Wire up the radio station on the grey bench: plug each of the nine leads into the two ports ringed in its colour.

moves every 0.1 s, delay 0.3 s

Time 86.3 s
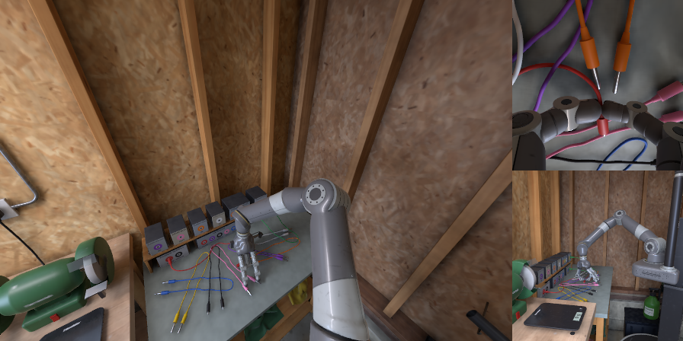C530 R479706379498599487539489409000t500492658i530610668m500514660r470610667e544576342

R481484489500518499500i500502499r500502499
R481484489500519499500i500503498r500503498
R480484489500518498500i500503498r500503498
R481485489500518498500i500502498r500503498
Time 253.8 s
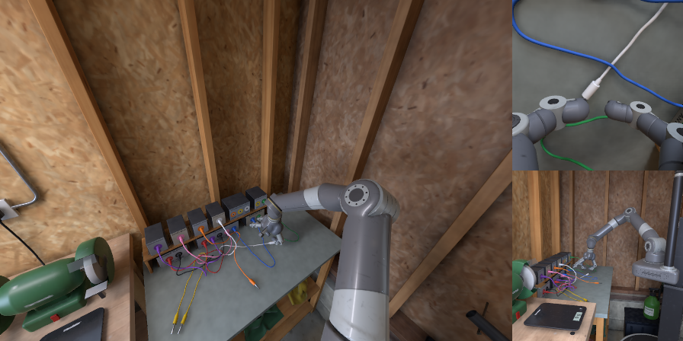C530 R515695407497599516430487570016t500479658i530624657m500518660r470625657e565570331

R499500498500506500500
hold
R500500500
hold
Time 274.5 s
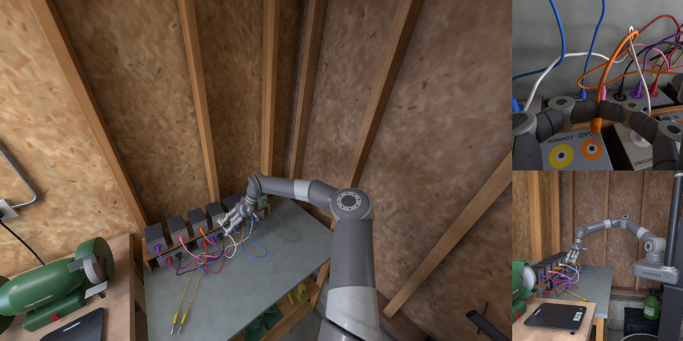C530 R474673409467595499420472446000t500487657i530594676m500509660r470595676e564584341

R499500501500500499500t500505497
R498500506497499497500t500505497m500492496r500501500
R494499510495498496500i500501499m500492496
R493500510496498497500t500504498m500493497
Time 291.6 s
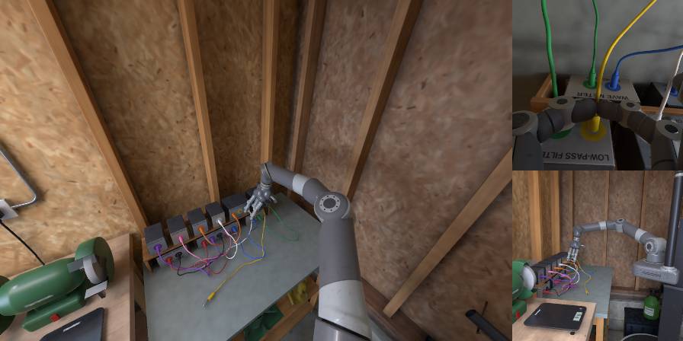C530 R503673442488599510420497440000t500487659i530595676m500508661r470595676e556592348

R497500504
R498500502
R499501501
R499501500
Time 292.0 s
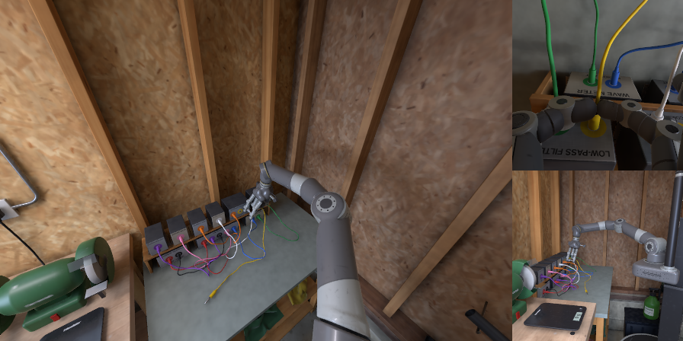C530 R502673444488599510420496440000t500487660i530595676m500509662r470595676e553593349

R499501499
hold
hold
Rt500508495i500503499m500489493r500503499
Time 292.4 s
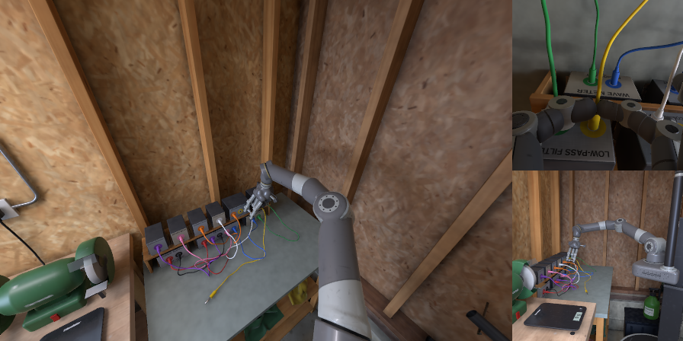C530 R503673443488599511420497440000t500486660i530595676m500509661r470595676e555592348

Rt500502496i500514493m500497496r500514492
Rt500495498i500523486m500506498r500522487
R500500500t500493499i500522486m500510499r500520488
Rt500493499i500516489m500511500r500516489
Rt500493500i500510492m500507501r500510491
Rt500494500r500505495
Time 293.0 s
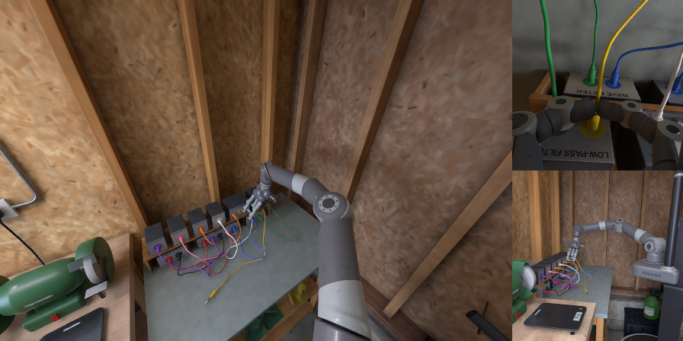C530 R502673443488599511420497440000t500485659i530607670m500509660r470606671e555592348

Rm500500501r500505496
R503497497i500502498m500499500
R507489490r500505496
R505485480499497500500t500500501r500504496e517487489
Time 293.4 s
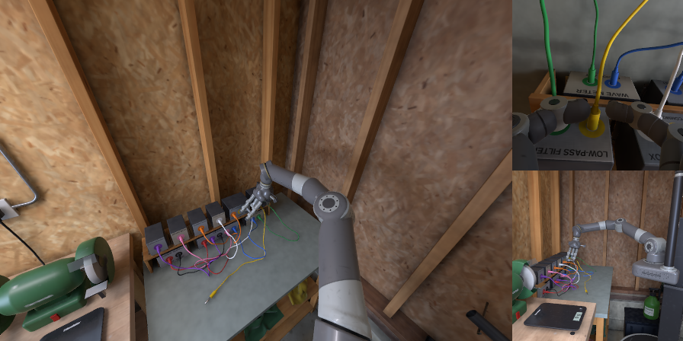C530 R503673443488599511420497440016t500480657i530622659m500519660r470621661e555592348

R496488470499490500500t500502501i500502498
R488496464499484500500t500503500i500503497
R483502458498481500500r500501499
R481505455497480500500
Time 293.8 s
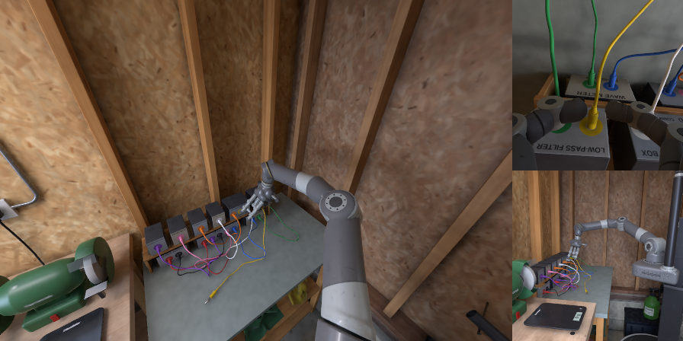C530 R504669438488599511421497438019t500476658i530623659m500518660r470623658e560588345

R480507455497479500500e510495492
R479507455498478499500e509497494
R480508455498478499500
R480509455498479499500
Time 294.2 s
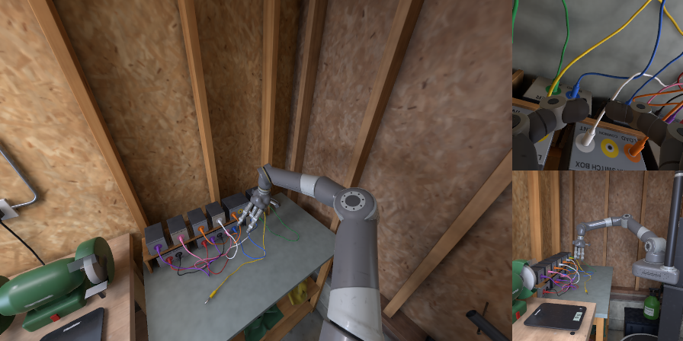C530 R498669420486599506441496419016t500479658i530622659m500518660r470625656e566582339

R480510456498479499500
R479510457497479499500e498500501
R478510457498479499500e496502503
R478511457498479499500e494502504
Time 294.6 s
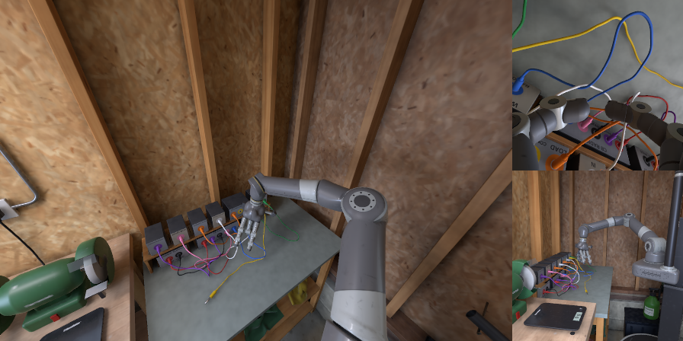C530 R490672402486599500468495405016t500479658i530622659m500518660r470625656e569580336

R478512457498479499500
R476513458498479499500
R475514460499479499500
R474515461499479499500
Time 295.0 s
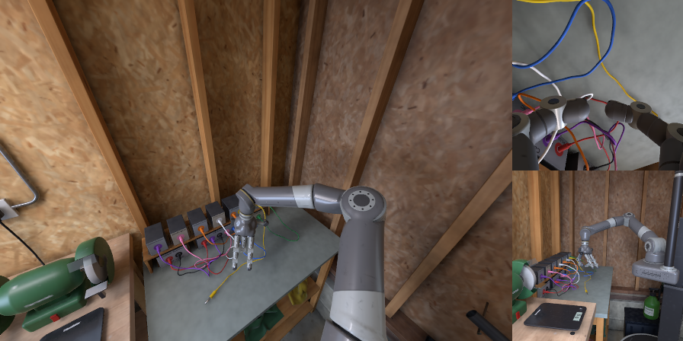C530 R479677380490599493504493400016t500479658i530622659m500518660r470625656e567580337

R473516462499479499500e476508513
R471519466499479499500e471511515
R470522472500479498500e465513515
R472521481500482499500
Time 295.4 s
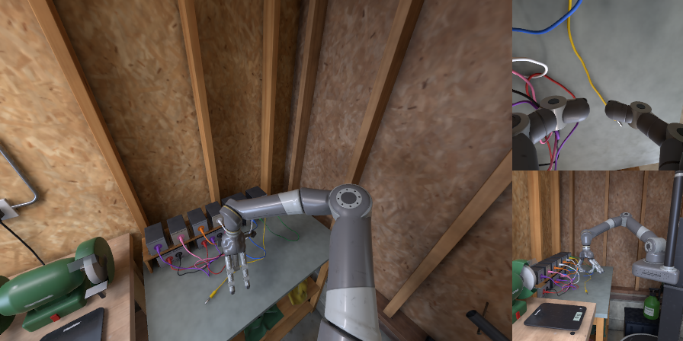C530 R468683361495599489536492407016t500479658i530622659m500518660r470625656e559580341

R477518492500487499500
R486512500500492500500
R494505501
hold
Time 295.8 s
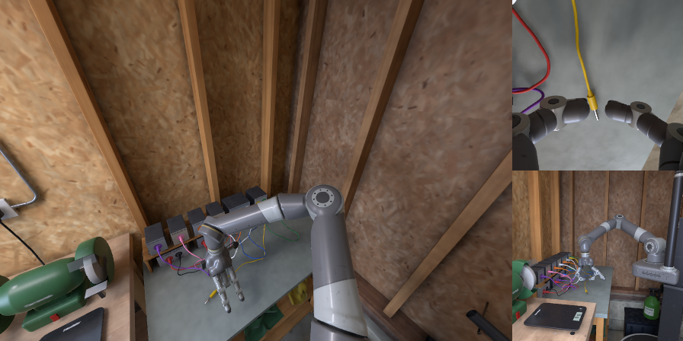C530 R457691350501599488561490421016t500479658i530622659m500518660r470625656e545585347

R500499500500500500500
hold
hold
R501512498500493500500
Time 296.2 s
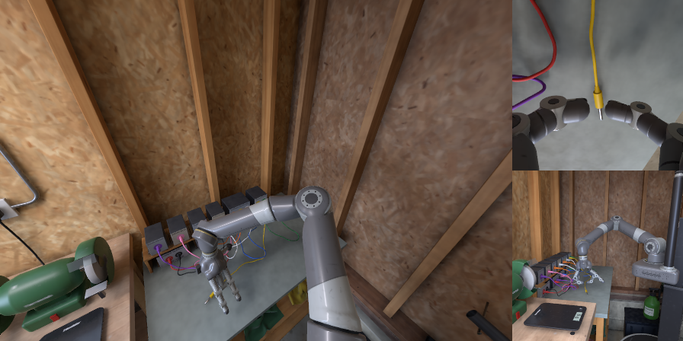C530 R451696349502599488569490428016t500479658i530622659m500518660r470625656e540587348

R501524496500486500500
R501526496500488500500
R500521497500493501500e497514506
R501516498
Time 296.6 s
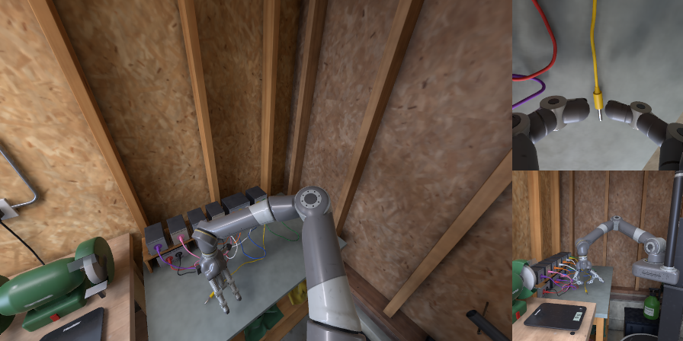C530 R451698349503599488572490431016t500479658i530622659m500518660r470625656e538588349

R501512500t500504500i500502498m500496500
R500506500m500495500
Rm500495500
Rt500503501i500503497m500495500
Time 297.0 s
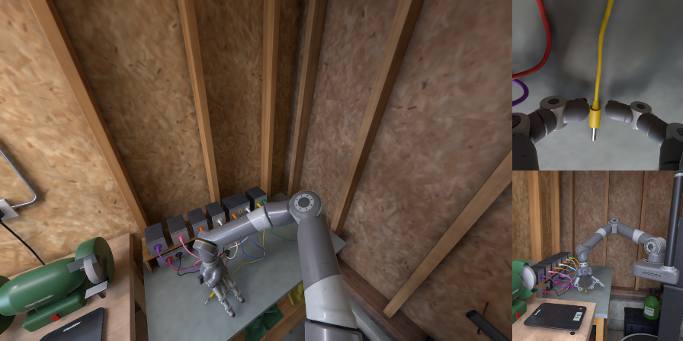C530 R451708347504599488580490441016t500479658i530622659m500518660r470625656e536594351

Rt500503501m500495500
Rt500503501m500495500
Rt500504500m500499500
Rt500501499m500496497r500499501
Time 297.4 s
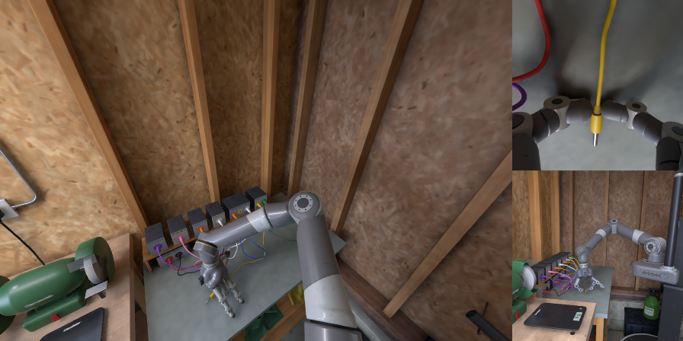C530 R451709347503599489580490441008t500483657i530621660m500514660r470625656e536595352

Rt500507496i500500499m500487492r500494505
Rt500511493i500496503m500480487r500493506
Rt500512493i500493505m500480488r500493506
Rt500509495i500495504m500485491r500492506
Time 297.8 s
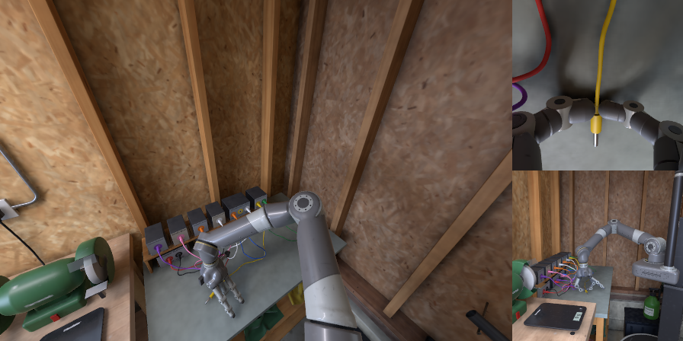C530 R451709347503599489580491441003t500485658i530621661m500511661r470625657e536595352

R500498500t500507497m500489494r500492506
R501490500t500505498i500503498m500492496r500492506
R503481501500502500500t500503499i500504497m500495498r500493505
R509473504500510500500i500505496m500496498r500499501
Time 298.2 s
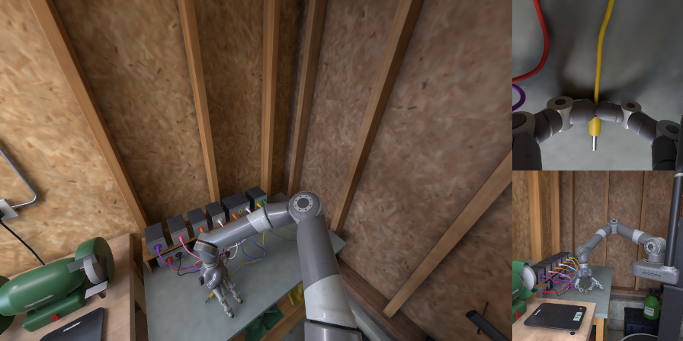C530 R452709347504599488580490441000t500486657i530610669m500508659r470617663e536595352

R515469506500517500500i500505496m500495498r500502498e524483490
R520468509500522500500e530484488
R522470510499525500500m500493497e531483486
R521474509499524500500t500504498m500493496e527484486
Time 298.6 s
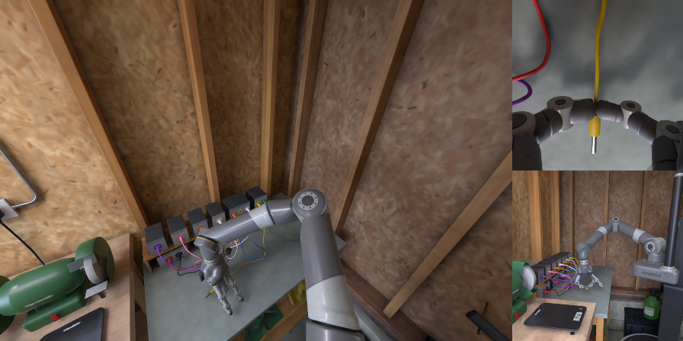C530 R453702348503599488576490435000t500486657i530613667m500508660r470609669e540590349

R517478508500519500500t500505498m500492496e522487488
R510488504500511500500t500506497i500503498m500491495r500499501
R503497501
Rt500507497i500501499m500489494r500497502
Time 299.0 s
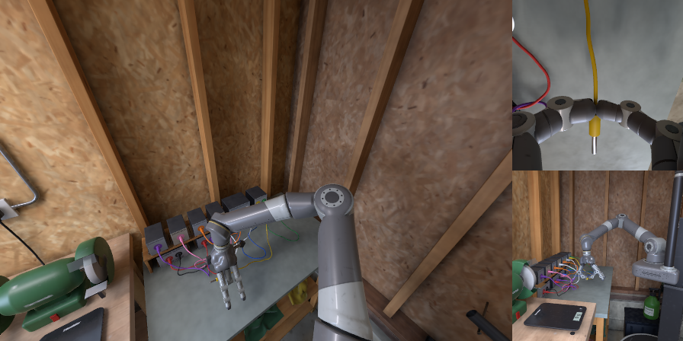C530 R461689352499599488552490415000t500486658i530614666m500508660r470612667e553582343

hold
R502498502500501499500t500508496i500499501m500488493r500496502
R510491509500508499500i500497502m500487492r500496502
R518484516501517499500t500509495i500496503m500486491r500496502
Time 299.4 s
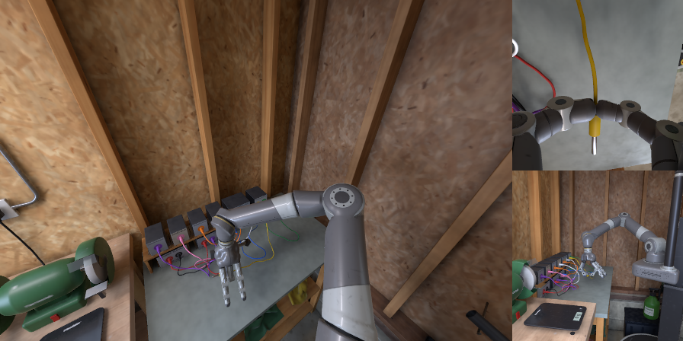C530 R465685353497599488539490408000t500486658i530616664m500508660r470611667e557580341

R526477522501524499500i500497502m500485491r500497502
R530474527501527499500t500510494i500497502m500484490r500497502e524487481
R530474530501528499500
R529475532501529498500t500511494i500496502m500483489r500497502
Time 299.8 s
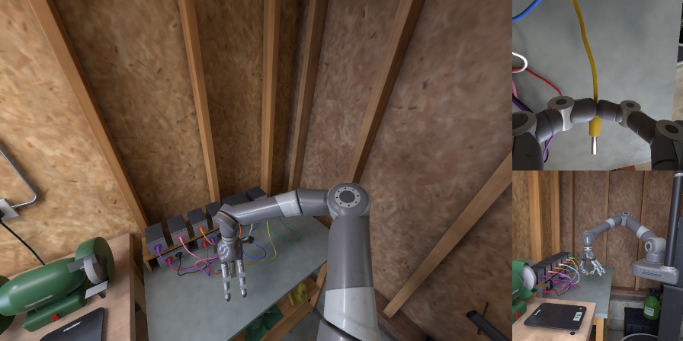C530 R469682357497599489526490404000t500486658i530613667m500508660r470606670e560577339

R524479534501529498500t500511493i500496503m500482488r500497502
R519484537501529498500t500512493i500495503r500496502
R514489541501528497500i500495503m500481487e492499503
R508492545501527497500t500512492i500498501m500480486r500496502e487504510
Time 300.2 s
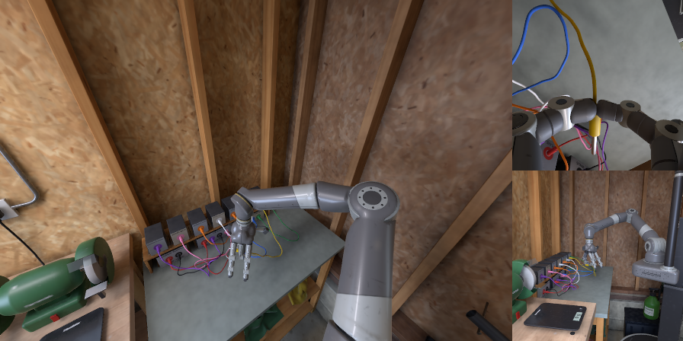C530 R482670370494600493483492402000t500487658i530610669m500508661r470603672e568571330

R504496546501526497500t500513492i500497501m500479486e481507515
R501500545501525497500i500497502r500497502
R496506542500521497500i500496502r500497501
R492511537500516497500i500495502r500497501
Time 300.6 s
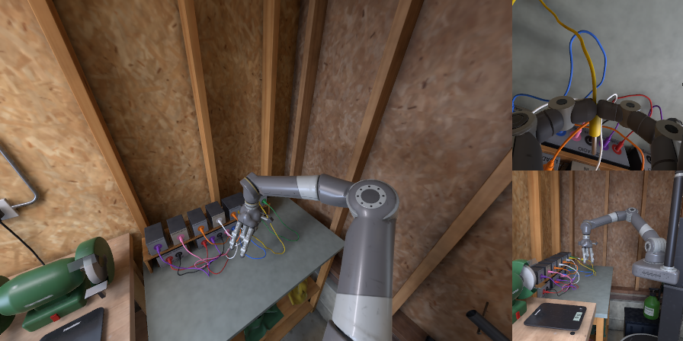C530 R489664388495600496442494419000t500487658i530604672m500508661r470599674e566570331

R489517531500510497500i500497501
R489519525500506497500i500497501
R490517518i500496502
R491514511
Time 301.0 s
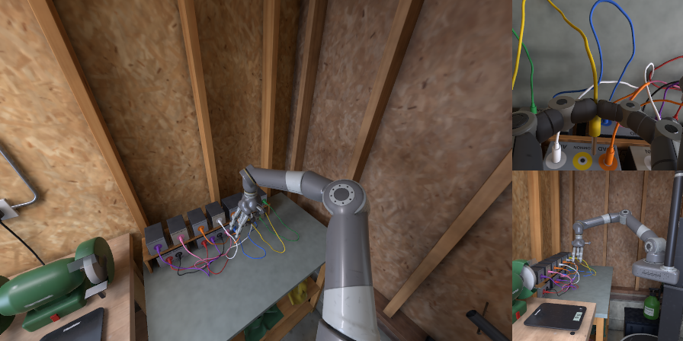C530 R488666407498600496418496443000t500487658i530600674m500508661r470595676e554576339

R496507505501500500500e497509505
hold
hold
hold
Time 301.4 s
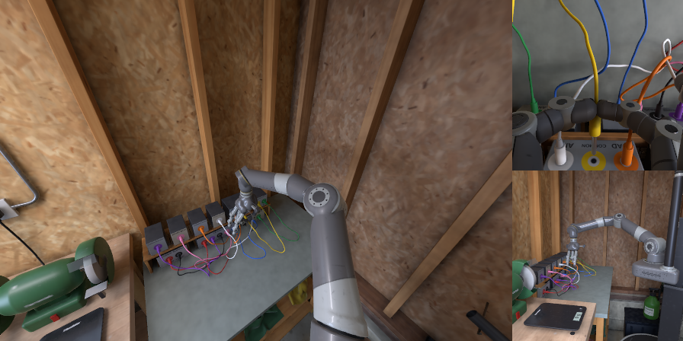C530 R483674416501600495415498448000t500487658i530596676m500508661r470595676e545583346

R499500500
hold
R498500502t500512493m500481488
R495501507500499501500t500511494m500483489
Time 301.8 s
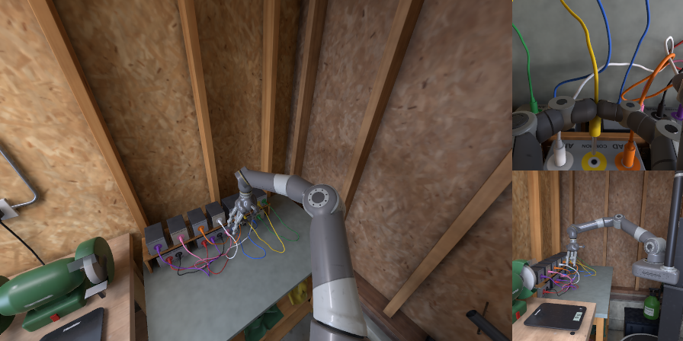C530 R483674416501600496415499448000t500487658i530595677m500508661r470595676e546584346

R494502509t500510494m500484490
R495503508501499500500t500509495m500485491
R496503506m500486491
R497502505t500508495m500486492
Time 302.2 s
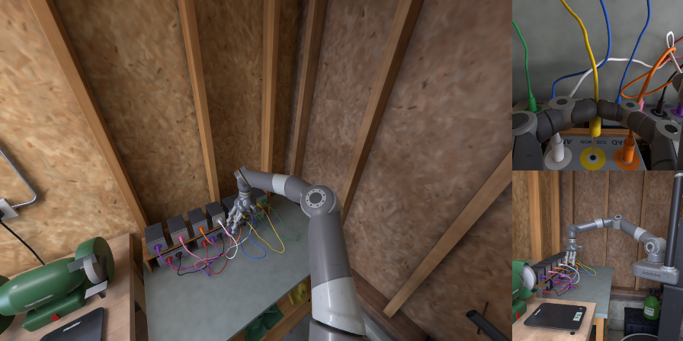C530 R482674418500600496415498447000t500487658i530595677m500508661r470595676e544585347

R498501504501500501500m500487492
R498499503503499502500t500507496m500488493
R498497502504499502500m500489494
R499495502504499502500m500488493
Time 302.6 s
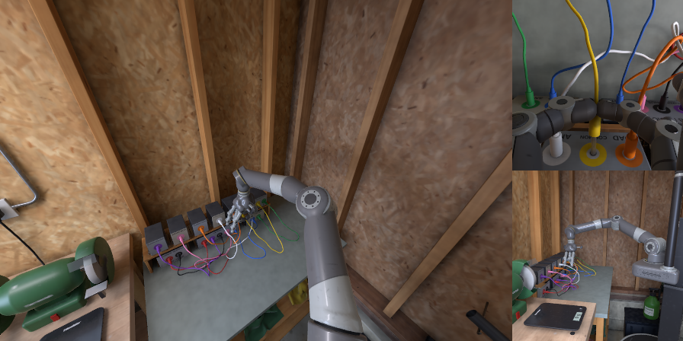C530 R480675421500600497416498446000t500487659i530595677m500508661r470595676e541587348

R499495502503498503500t500508495m500487492
R498494502504498503500
R499495501503499502500
hold
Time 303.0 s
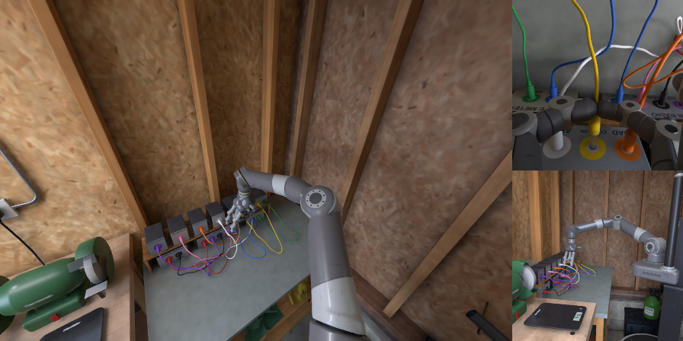C530 R480674422497600502417499445000t500487659i530595677m500508661r470595676e544586347

hold
hold
hold
hold
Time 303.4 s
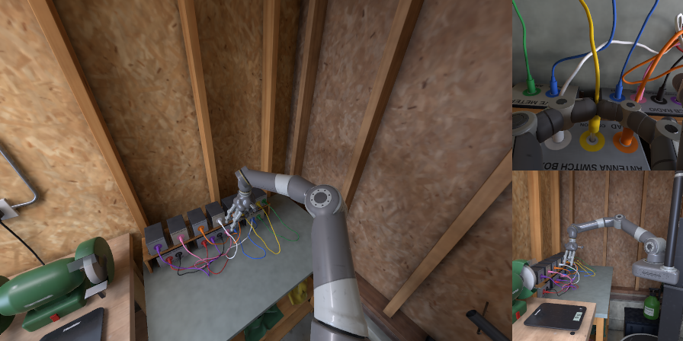C530 R479673422495600505417498444000t500486659i530595677m500508661r470595676e547584346

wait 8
R498500502503498502500
R497500504505497503500
R496499506505497504500
R494499509505497504500
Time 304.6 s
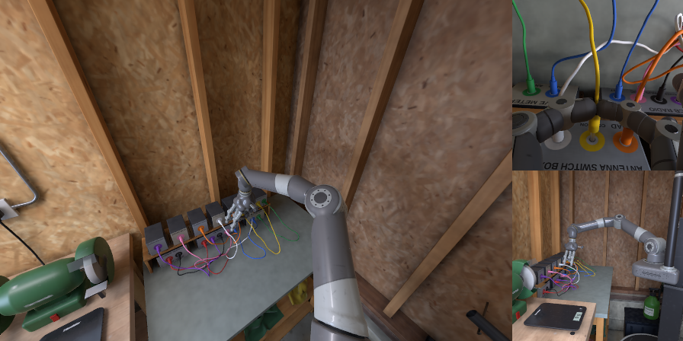C530 R479673422495600505417498444000t500486659i530595677m500508661r470595676e547584346

R494499509503498502500
R493499511
R491499512
R492498512
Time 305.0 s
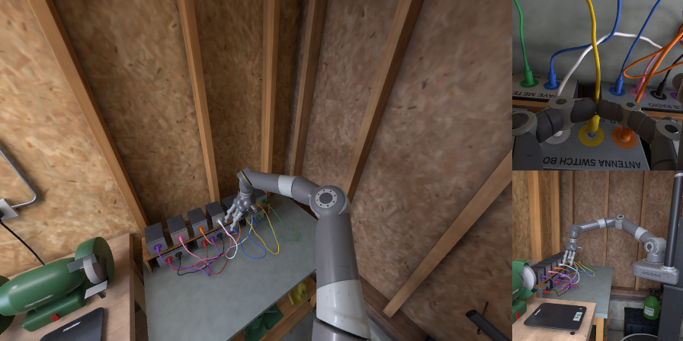C530 R478673424490599511420498440000t500486659i530595677m500508661r470595676e551585346

R494499508
hold
R496500505
R498500503
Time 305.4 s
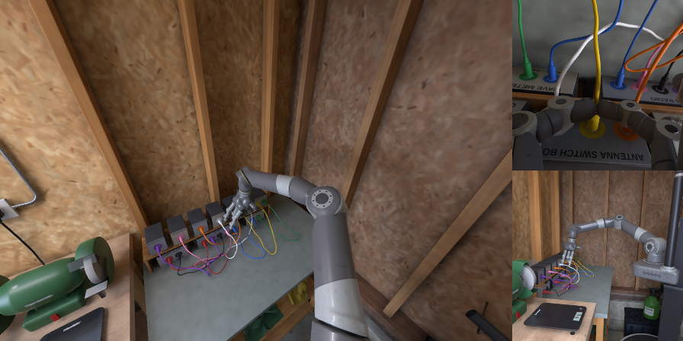C530 R476673427490599510420498440000t500486659i530595677m500508661r470595676e547586347

R499501501e505502500
R499501500
hold
hold
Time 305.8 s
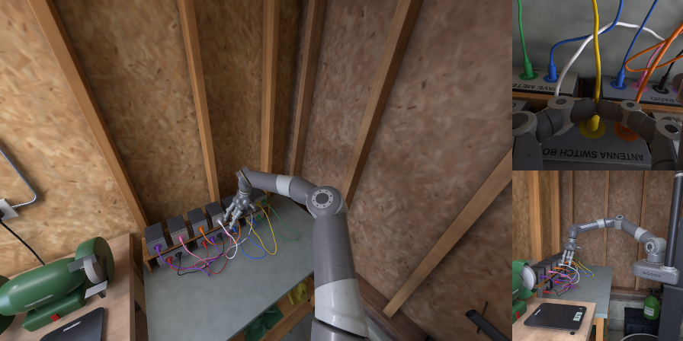C530 R477673426489599511420498440000t500486659i530595677m500508661r470595676e548586347

Rt500508495i500503498m500489493r500503499
Rt500502496i500514492m500498496r500513493
Rt500496498i500522487m500507498r500521488
Rt500494499i500521487m500510500r500526483
Rt500493499i500516489m500512501
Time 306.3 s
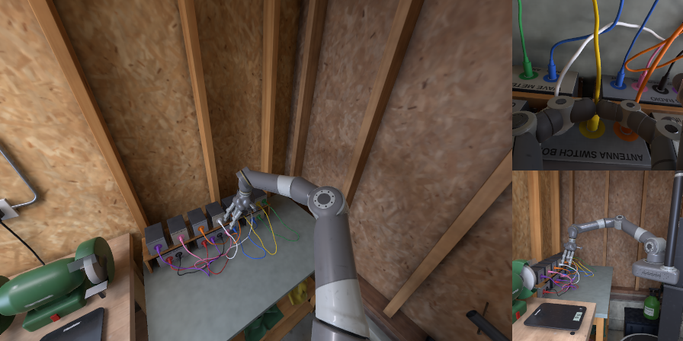C530 R477673426489599512420498440000t500486659i530595677m500508661r470595676e549586347

Rt500493500i500511491m500507501r500513491
Rt500492501m500505500r500514490
Rt500493502r500515488
R500496496m500501500r500517486
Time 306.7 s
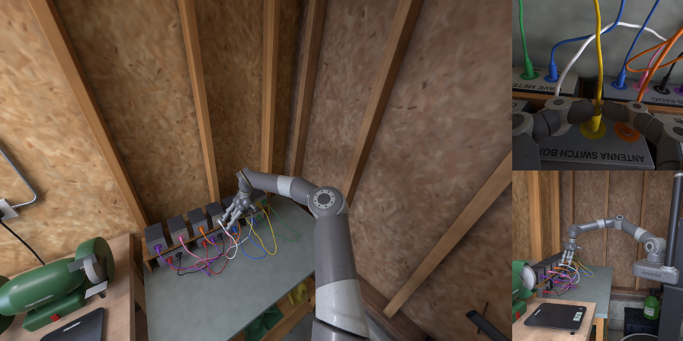C530 R477673426490599512420499440009t500484657i530618663m500516660r470609669e549586346

R503487490t500495503m500499501r500519484
R507478483t500491501m500507500r500520482
R513474480499500500500t500486502m500515502r500509491
R518473478498501500500m500515501r500500499
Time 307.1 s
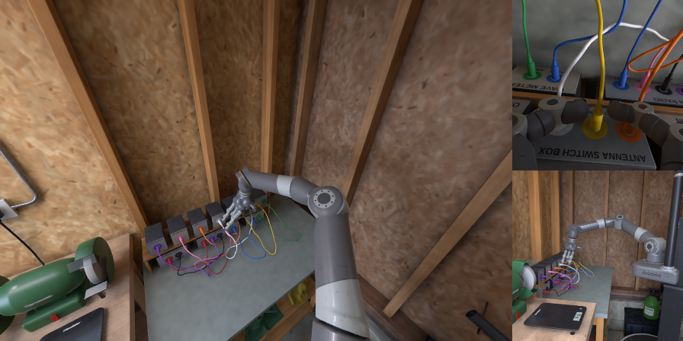C530 R477673426491599513420500440019t500478657i530624657m500520660r470610669e550585346

R521472474498502500500e521478479
R523474471498502499500t500496500r500499501e523478476
R525479468498502498500e522478474
R526485466498502498500
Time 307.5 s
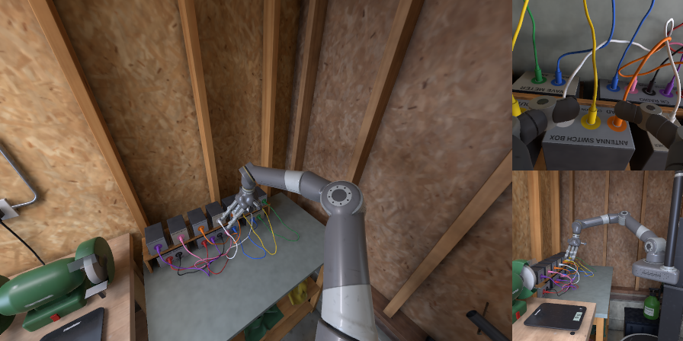C530 R481663419490599512420499440037t500468659i530624657m500529661r470627655e556576339

R527489465498502498500r500504497
R528491465498502498500
R527493466497501498500r500502498
R523494471e516489475
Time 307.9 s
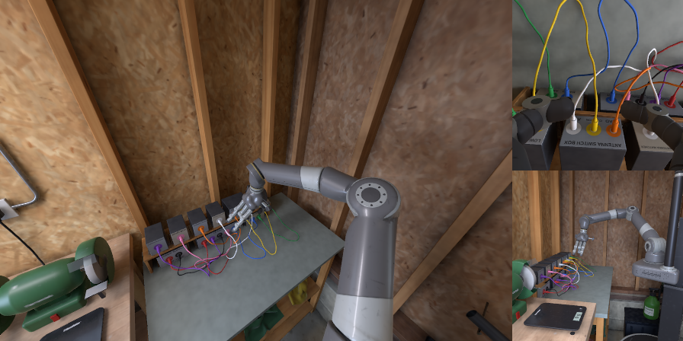C530 R493652404492599511418499443050t500462659i530624657m500536661r470622659e567566327

R516495479498501499500e512493481
R510497487e506495489
R504499495e501498496
Re499500500
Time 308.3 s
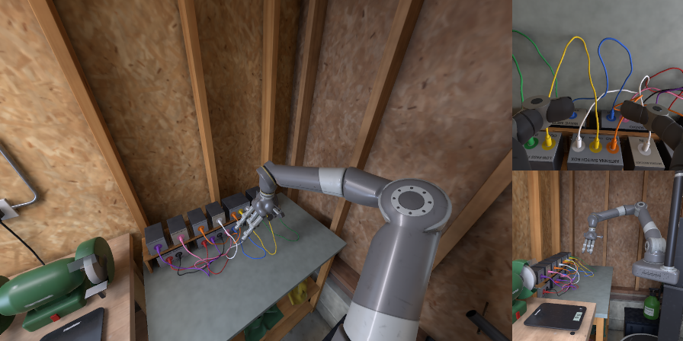C530 R505649389494599509417500444050t500462659i530624657m500536661r470625656e575558313

hold
hold
R490502507t500509499m500491499
R480504515501500499500t500512499m500488499
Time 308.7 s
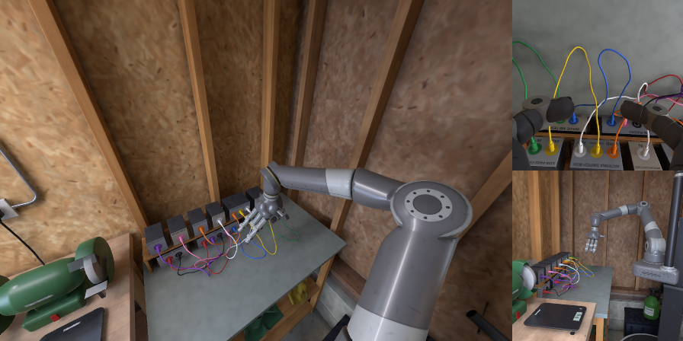C530 R507648386495600508417500445050t500462659i530624657m500536661r470625656e577557310

R472506521502499499500
R470506522503499499500t500507499m500492499
R469506523t500505499m500494499e478512526
R468507524503499500500m500495500e478514526
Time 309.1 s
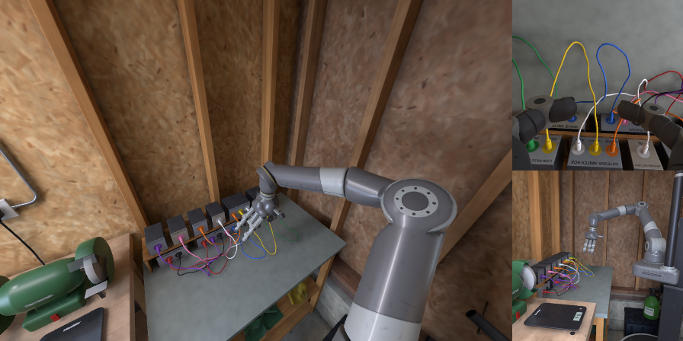C530 R504648388495600508417500445044t500465659i530624657m500532661r470625656e573558315

R469509524503499500500m500496500e477513524
R471509523503499500500t500503500
R473511522503499500500t500503500
R475513522502499499500t500500499m500498499r500499501
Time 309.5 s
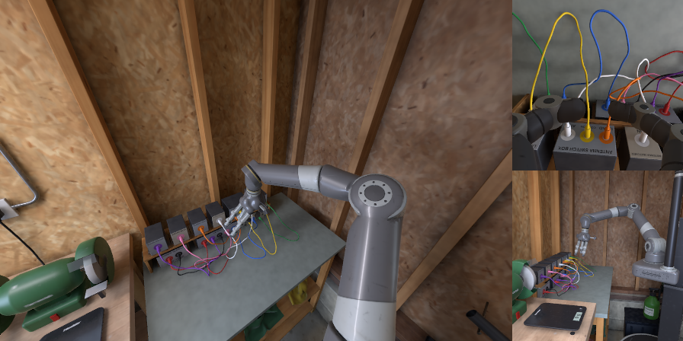C530 R489652399496599511417503444023t500475658i530624657m500521660r470625656e563563326

R477515521502499499500t500502498i500496503m500495497r500496504
R479517519t500500499i500500501m500498499r500499501
R484516516501499500500t500503499i500497503m500496498r500497502
R488513513t500502501i500502498m500503502r500502498
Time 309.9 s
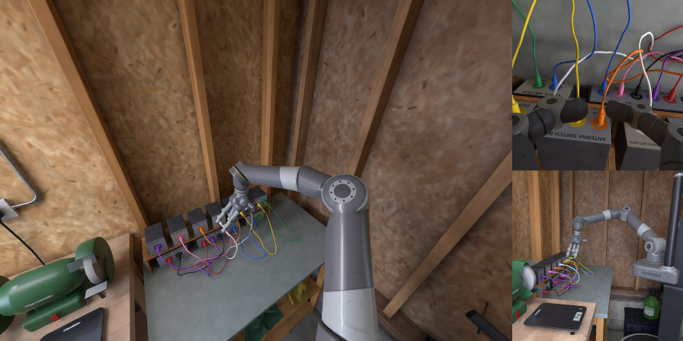C530 R478656408497599513418505443018t500477658i530624657m500519660r470625656e551569336

R493508507501499500500r500502498
hold
hold
hold
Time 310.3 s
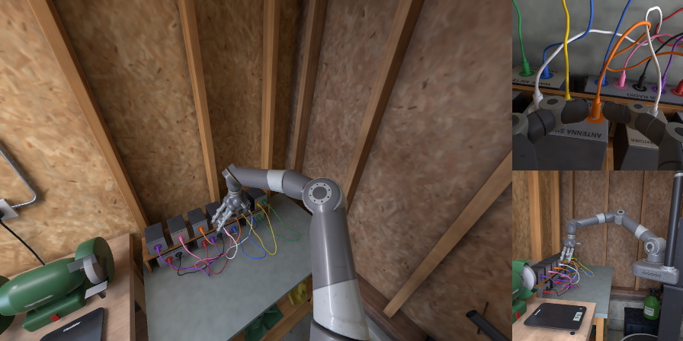C530 R469664417498599514419506442013t500479657i530622659m500515658r470622659e542576342

R499507503
R498513506e500511506
R498515505501500500500
R498513504
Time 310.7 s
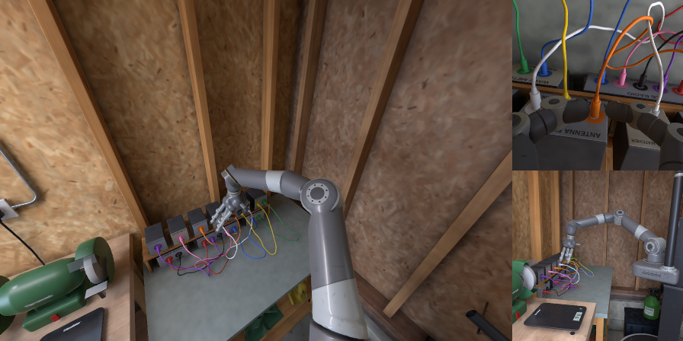C530 R469665417498599514419507442016t500480658i530624657m500518660r470625657e542577343

R499511501
R500508501500499501500
R501504500
hold
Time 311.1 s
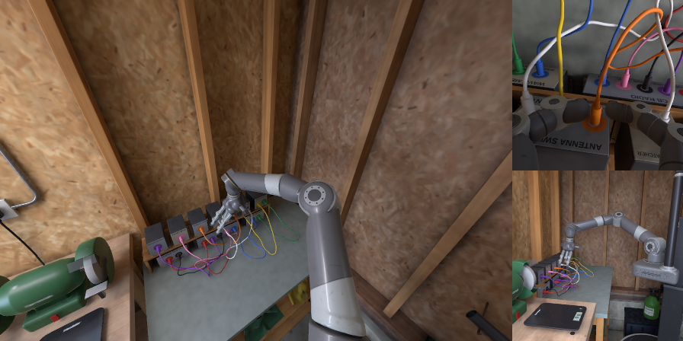C530 R468671420498599515419507442016t500480658i530624657m500518660r470625657e541581345

hold
Rt500504500m500496500
Rt500505500m500495500
R500500500m500495500
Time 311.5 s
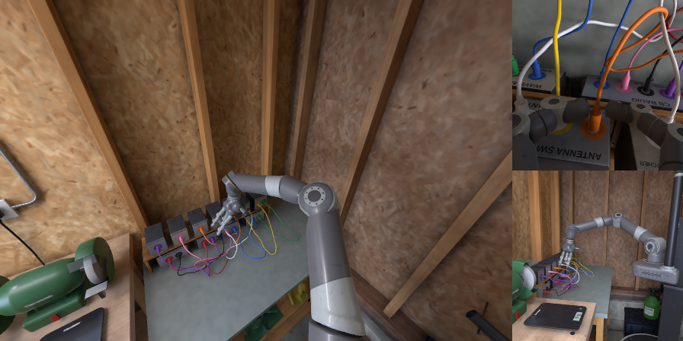C530 R468673420497599515420507441016t500480658i530624657m500518660r470625657e542582346

Rt500504500m500495500
Rt500503500m500495500
Rt500503500m500495500
Rt500504500m500495500
